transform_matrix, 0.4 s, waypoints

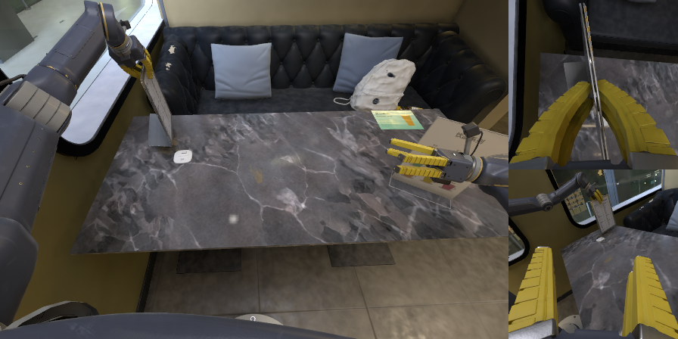R 550 -295 294, 24 97 -7, 87 -25 -43, 110. L 853 513 295, 47 0 -88, 31 -94 17, 0. Camera 96 10 729, 63 8 -77, 13 -99 0
right matrix: 0.432 0.869 0.240 0.550 -0.041 -0.247 0.968 -0.295 0.901 -0.428 -0.071 0.294; gripper: 0.110
left matrix: 0.826 0.305 0.474 0.853 0.348 -0.938 -0.002 0.513 0.444 0.166 -0.880 0.295; gripper: 0.000

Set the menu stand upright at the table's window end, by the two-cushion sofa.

right matrix: 0.432 0.869 0.240 0.550 -0.042 -0.247 0.968 -0.295 0.901 -0.428 -0.070 0.294
left matrix: 0.795 0.380 0.474 0.858 0.410 -0.911 0.043 0.544 0.448 0.160 -0.880 0.285
